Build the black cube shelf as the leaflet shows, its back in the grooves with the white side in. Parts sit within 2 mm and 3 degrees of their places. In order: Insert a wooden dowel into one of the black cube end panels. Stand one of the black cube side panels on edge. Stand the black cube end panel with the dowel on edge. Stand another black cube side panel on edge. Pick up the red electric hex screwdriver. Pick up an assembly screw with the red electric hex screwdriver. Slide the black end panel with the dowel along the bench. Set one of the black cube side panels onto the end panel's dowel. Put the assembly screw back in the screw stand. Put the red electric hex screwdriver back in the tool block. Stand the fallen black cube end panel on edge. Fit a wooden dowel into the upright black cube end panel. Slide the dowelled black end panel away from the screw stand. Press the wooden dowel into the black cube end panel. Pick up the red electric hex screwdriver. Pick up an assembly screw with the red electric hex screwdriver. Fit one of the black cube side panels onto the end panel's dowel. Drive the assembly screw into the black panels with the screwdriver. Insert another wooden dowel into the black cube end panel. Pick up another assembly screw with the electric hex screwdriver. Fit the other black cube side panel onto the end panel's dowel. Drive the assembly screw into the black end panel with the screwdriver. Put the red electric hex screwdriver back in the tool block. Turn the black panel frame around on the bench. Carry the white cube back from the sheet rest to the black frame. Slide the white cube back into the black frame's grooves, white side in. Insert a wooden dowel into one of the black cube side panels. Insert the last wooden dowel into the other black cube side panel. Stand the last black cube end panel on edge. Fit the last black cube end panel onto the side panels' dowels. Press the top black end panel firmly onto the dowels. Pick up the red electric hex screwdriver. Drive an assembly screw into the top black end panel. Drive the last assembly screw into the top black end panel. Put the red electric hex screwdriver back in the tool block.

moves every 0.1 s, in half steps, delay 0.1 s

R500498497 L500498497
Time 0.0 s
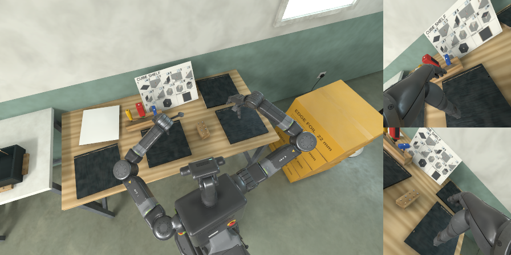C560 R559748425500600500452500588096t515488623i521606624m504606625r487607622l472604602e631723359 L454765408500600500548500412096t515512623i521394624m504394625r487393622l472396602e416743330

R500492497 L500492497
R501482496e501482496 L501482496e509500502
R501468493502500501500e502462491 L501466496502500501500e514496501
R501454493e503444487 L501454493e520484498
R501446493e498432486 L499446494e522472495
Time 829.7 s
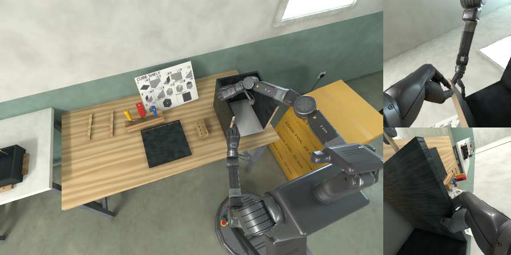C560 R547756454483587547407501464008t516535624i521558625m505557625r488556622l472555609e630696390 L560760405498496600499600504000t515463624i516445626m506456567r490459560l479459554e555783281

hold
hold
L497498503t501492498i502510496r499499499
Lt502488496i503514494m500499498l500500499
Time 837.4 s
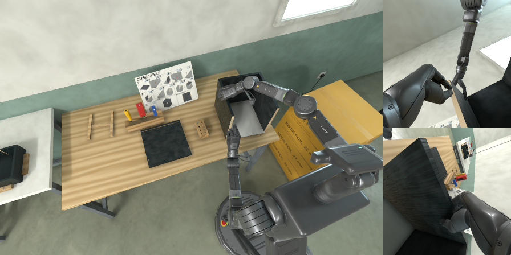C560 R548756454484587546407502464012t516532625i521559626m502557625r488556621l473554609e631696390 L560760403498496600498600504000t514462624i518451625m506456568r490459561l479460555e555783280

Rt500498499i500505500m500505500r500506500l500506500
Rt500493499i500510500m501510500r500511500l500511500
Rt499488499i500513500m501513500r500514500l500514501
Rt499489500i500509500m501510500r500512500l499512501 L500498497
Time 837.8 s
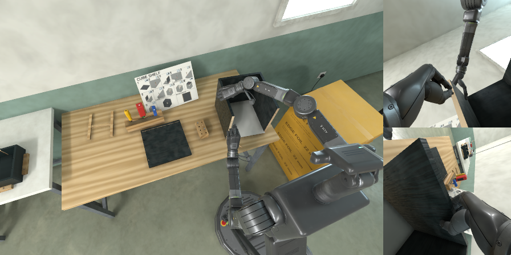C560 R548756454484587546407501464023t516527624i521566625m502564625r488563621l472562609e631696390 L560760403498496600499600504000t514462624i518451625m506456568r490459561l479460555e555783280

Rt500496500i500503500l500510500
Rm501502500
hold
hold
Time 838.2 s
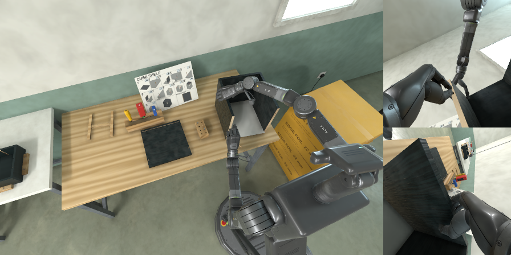C560 R548756454484587546407501464041t515518624i521574625m503574625r488574621l472575609e630696390 L560760403498496600499600504000t514462624i518451625m506456568r490459561l479460555e555783280

Rt500501501
hold
R501496498
R503496497
R503496497502500501500
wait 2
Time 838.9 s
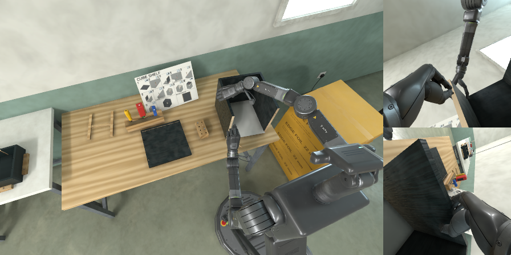C560 R548756454483587546407501464039t515520625i521574625m504574625r488575621l472577609e631696390 L560760403498496600499600504000t514462624i518451625m506456568r490459561l479460555e555783280

hold
hold
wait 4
R498474496t500496500i500504500m500504500r500503500l500504500 L514492498502508501500
R495448496 L531484500502518504500
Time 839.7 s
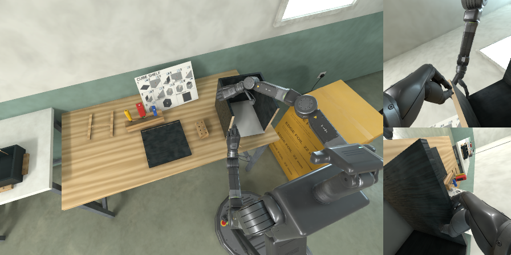C560 R548756454483587547407501464040t515520625i521574625m504574625r488575621l472577609e632696390 L560760403498496600499600504000t514462624i518451625m506456568r490459561l479460555e555783280

R493416499499502504500r500503500 L550474499503530505500
R490406502500504510500 L561468498502536507500
R482406509502508520500 L568466498502540507500
R476422514503512528500 L571466501504540508500
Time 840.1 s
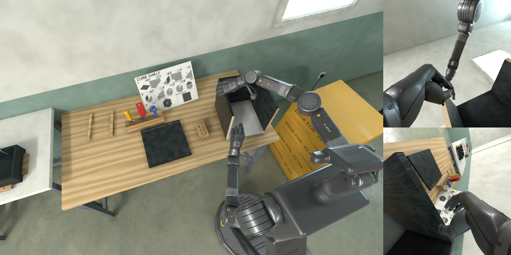C560 R547743454481586547406499465047t515516625i521578625m504578625r488578621l472580609e632690390 L568756403514495599496600506000t514462624i518451625m506456568r490459561l479460555e548782282

R473440517502514532500 L570472500502540510500
R474450520501514534500 L567476497501540511500
R476456520501516534500 L563482492498540512500
R478458521501518534500 L558488488496540512500
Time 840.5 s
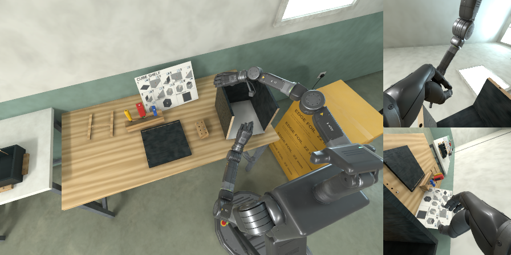C560 R541730458469581550406480473047t515516625i521578625m504578625r488578621l472580609e634688390 L583751403540495592492599509000t514462624i518451625m506456568r490459561l479460555e538779289

R484458523502520532500 L555496483492540514500
R491458527500522531500 L553500481490538515500
R497458529499524530500 L549506481489536517500
R500460528499524530500 L545510480488536518500
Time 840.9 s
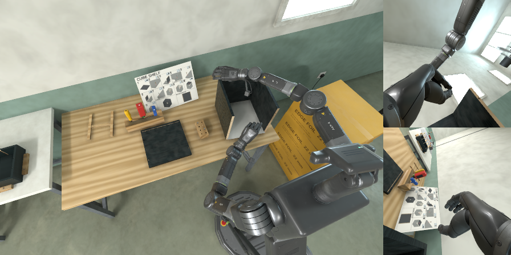C560 R537721464459572555410458487047t515516625i521578625m504578625r488578621l472580609e637689391 L596750400564505576485599507000t514462624i518451625m506456568r490459561l479460555e527774297

R505464529499524527500 L536516478485534519500
R510468529497526526500 L532522477484532520500
R516470531496528525500 L524528476481530523500
R520472532494530523500 L519532477480528525500
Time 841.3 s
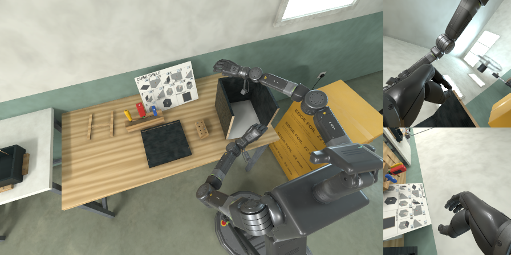C560 R538714470456566561418442503047t515516625i521578625m504578625r488578621l472580609e639690392 L603755395578521559473596501000t514462624i518451625m506456568r490459561l479460555e518766304

R523474532492530522500 L512536476477526525500
R527478530492530519500 L504540475477522525500
R531482528491530518500 L495542478474518526500
R534488528489530517500 L488542480473516527500i500498500
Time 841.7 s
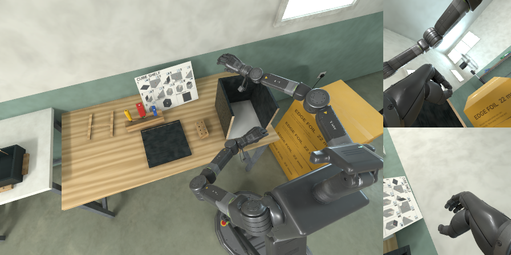C560 R542710476459563566428433519047t515516625i521578625m504578625r488578621l472580609e640688392 L605762391581539543459591494000t514462624i518451625m506456568r490459561l479460555e509756311

R538492526486532514500 L477546481472514529500
R541498525484532513500e492474491 L471548482472512529500
R544504522484532510500e495480493 L463550483472506529500
R548510520482532509500e500488497 L459548485471504530500
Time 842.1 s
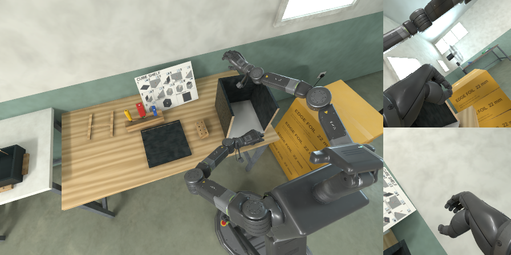C560 R549709482466565568441429539047t515516625i521578625m504578625r488578621l472580609e639682390 L601772387576560527443580483000t514462624i518451625m506456568r490459561l479460555e502744316

R547512515481530508500e500486497 L450546485471502530500
R548516510479530506500e501490498 L445544489471498530500
R546520506478528505500e506496499 L436542490473494530500
R547524502476528504500e509500502 L431538490473492530500
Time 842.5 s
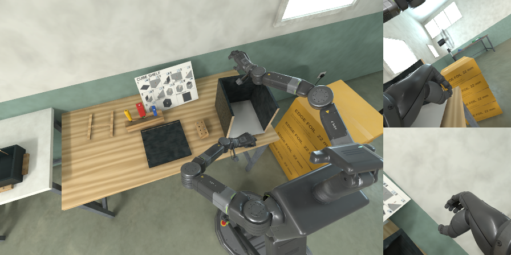C560 R559713486477573565457433561047t515516625i521578625m504578625r488578621l472580609e640679390 L590784384560579511427560467000t514462624i518451625m506456568r490459561l479460555e497732319

R547528496475528503500e512506504 L426538489472490529500
R546530491473526501500e515510507 L421536490472486529500
R546534488470524499500e515514507 L418532490473484527500
R545534482470522499500e518512507 L414528492476482527500
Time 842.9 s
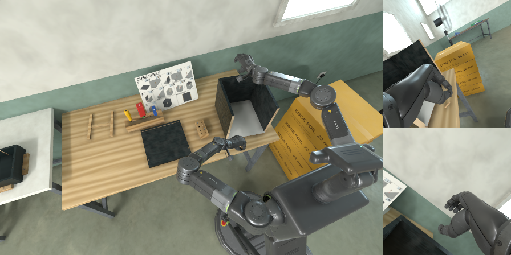C560 R568719485486583554471444578047t515516625i521578625m504578625r488578621l472580609e643679390 L574792381544590499421539452000t514462624i518451625m506456568r490459561l479460555e493719321

R543534475468520498500e515510507 L412524491477480525500t500496499
R541534471468520498500e513504503 L407520492477476525500
R539536467467518496500 L405516490477474525500i500499500
R538534466468518495500 L408514490480476525500
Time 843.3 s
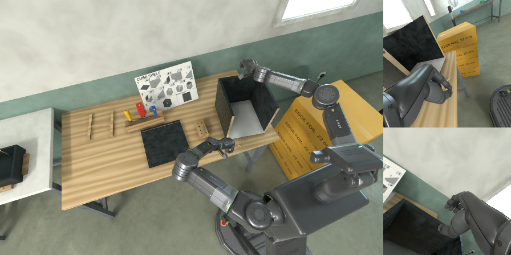C560 R576726481493592539481460590047t515516625i521578625m504578625r488578621l472580609e646681392 L559797380532594491424520438000t514462624i518451625m506456568r490459561l479460555e491708321

R533528472473514496500 L424512493484480520500
R523520478480510496500 L443510495487484516500i500498500
R516510487488506498500 L468504498i500498500
R508502493 Li500498500
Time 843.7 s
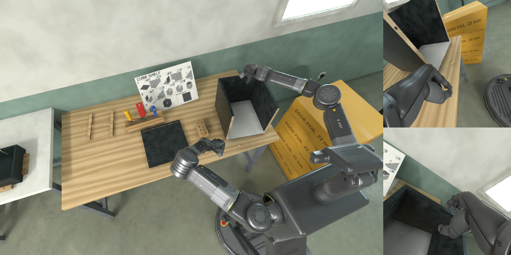C560 R582733475499598522489478597047t515516625i521578625m504578625r488578621l472580609e648681392 L542800378520596483433501426000t514462624i518451625m506456568r490459561l479460555e491699321

L501498498499500502500i500498500
R501498498 Li500498500
Li500498500
L501498498i500498500
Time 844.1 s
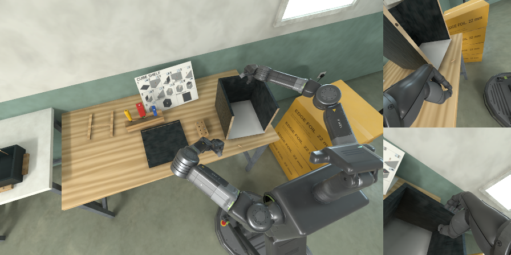C560 R582733475499598520490480597047t515516625i521578625m504578625r488578621l472580609e648681392 L541800378520596482433500425000t514462624i518451625m506456568r490459561l479460555e491698322

Li500498500
Li500498500
L503498500i500498500
Li500498500
Li500498500
Li500498500
Li500498500
Li500498500
Lt500499499i500495501
Lt500510502i499484504m500500501
Lt500526503i499464504m500501503r500500501l500500501
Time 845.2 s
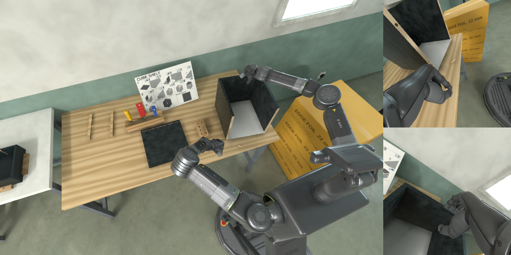C560 R582733475499598520490480597047t515516625i521578625m504578625r488578621l472580609e648681392 L541800378519596482433500426000t514462624i519451625m506456568r490459561l479460555e491698322

Lt500544500i497448498m500501505r500500502l500500502
Lt501538498i498461496r500502503l500501504
Li499477494m500500503r500501503
Lt501512497
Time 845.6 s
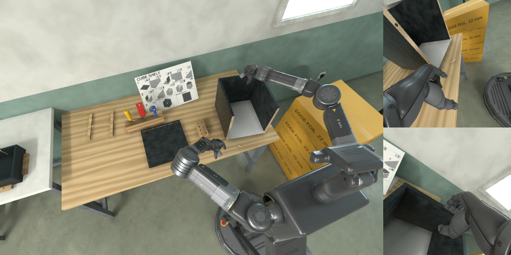C560 R582733475499598520490480597047t515516625i521578625m504578625r488578621l472580609e648681392 L541800378519596482433500426059t514503625i516401626m506457573r490460563l478461557e491698322

Lt500505498r500500502l501500501
Li499497499r500499502
B500497501
Lt500500501 B500489504
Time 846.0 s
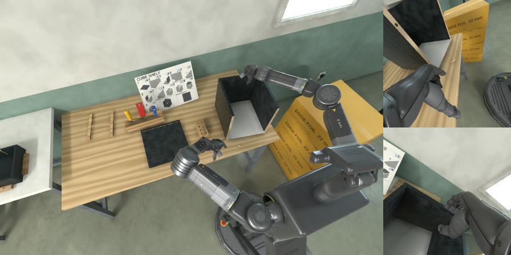C560 R582733475499598520490480597047t515516625i521578625m504578625r488578621l472580609e648681392 L541800378519596482433500426072t515513622i516396624m506457574r490460566l479461559e491698322

B501476510
B502464515
B502453519
Lt500499501 B502445521
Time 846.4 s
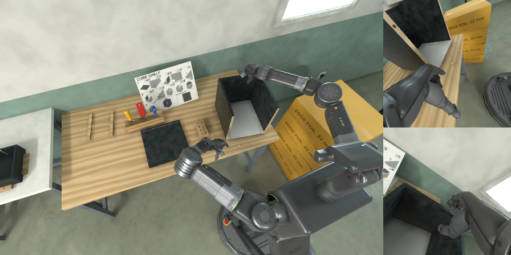C560 R584733477499598521487479597047t515516625i521578625m504578625r488578621l472580609e654681396 L546800380520596483435500424073t515513622i515394624m506457574r490459566l479461559e498698323

B503439524
B503438525
B503438525
B503442523
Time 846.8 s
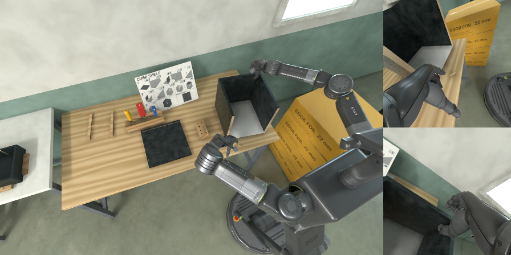C560 R595733485497598520482480596047t515516625i521578625m504578625r488578621l472580609e668681410 L561800385521597484439500420072t515512623i515394624m506457574r490459566l479461559e518698325

B503448521
B502457518
B501467513
B501480508
